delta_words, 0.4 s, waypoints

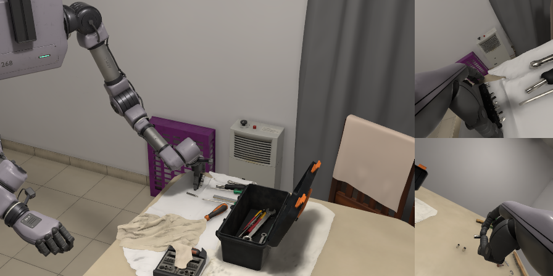R -350 883 1016, 45 89 -10, 76 -44 -48, 0, tips 15 38 108, 21 49 110, 5 44 68, -12 41 60, -27 38 55. L -36 1152 1763, 1 100 3, -16 3 -99, 96, tips 15 15 121, 26 -109 123, 5 -109 124, -16 -109 120, -40 -105 101. Base. Camera 1168, 0 48 88, 100 0 0

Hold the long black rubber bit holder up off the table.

R right 0t501504498i500495496m500500500r500500500l500500500 L right 5 away 27t499499500i500500500m500500500r500500500l500500500 B500500500
